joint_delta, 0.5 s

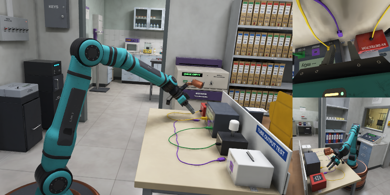R joints -41 12 102 -48 40 73, 735 452 65, 71 -1 -71, 2 100 0, 38. Camera 512 -887 484, -5 97 -26, 100 6 5

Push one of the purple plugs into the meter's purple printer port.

R510522502482476519500
